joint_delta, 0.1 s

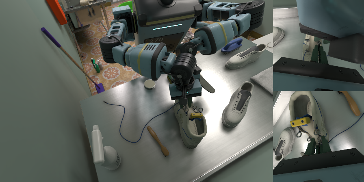R joints 128 17 -93 71 100 -81 -116, 619 -58 1040, 15 18 -97, -17 -96 -20, 22. L joints 135 8 -105 94 68 -67 -97, 586 -48 1033, 64 -12 -76, -20 -98 -1, 4. Torso joints 416. Base. Camera 886 -278 1560, -60 4 -80, 17 98 -8

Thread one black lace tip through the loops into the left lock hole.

R497493503480508490488500 L498498505489525495480496 B500500500
